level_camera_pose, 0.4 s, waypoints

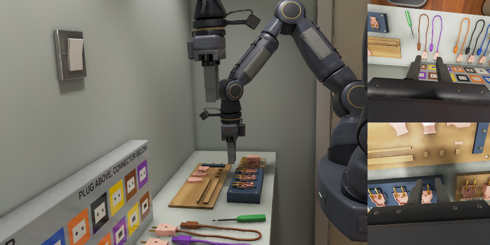R 139 346 1200, 1 100 0, 24 0 97, 25. L 56 91 796, 1 100 0, -25 0 -97, 30. Base. Camera 417, -1 18 98, 100 5 0
R535586550501600500524500597025 L514523449501600500475500403030 B500500500

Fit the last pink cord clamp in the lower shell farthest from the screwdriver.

R524590569500600500525500597025
